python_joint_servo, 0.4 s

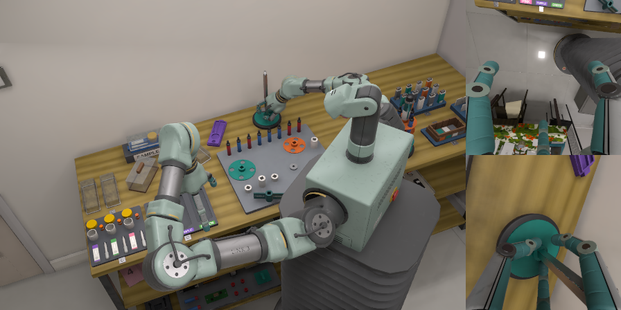R joints 52 53 -67 64 84 -46 62, 634 -469 41, 54 6 -84, 65 -66 38, 35, tips 0 -12 147, 20 11 147, -35 21 146. L joints 129 62 -91 120 -109 139 -79, 337 302 463, 0 0 -100, 0 -100 0, 142, tips 0 82 147, 71 -41 147, -71 -41 147. Torso joints 426. Base. Camera -240 797 1429, 45 -52 -73, -81 -58 -8
right.servo_j([0.905, 0.926, -1.166, 1.108, 1.460, -0.801, 1.084])
right.gripper.move(0.035)
right.move_thumb(0.000, -0.012, 0.147)
right.move_index(0.020, 0.011, 0.147)
right.move_middle(-0.035, 0.021, 0.146)
left.servo_j([2.249, 1.074, -1.586, 2.093, -1.911, 2.428, -1.385])
left.gripper.move(0.142)
left.move_thumb(0.000, 0.082, 0.147)
left.move_index(0.071, -0.041, 0.147)
left.move_middle(-0.071, -0.041, 0.147)
torso.move(0.426)
base.move(0.000, 0.000, 0.000)

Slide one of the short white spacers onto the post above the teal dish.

right.servo_j([0.927, 1.109, -1.170, 1.471, 1.407, -0.934, 1.329])
right.gripper.move(0.034)
right.move_index(0.020, 0.012, 0.147)
right.move_middle(-0.035, 0.021, 0.147)
base.move(0.000, 0.000, 0.001)
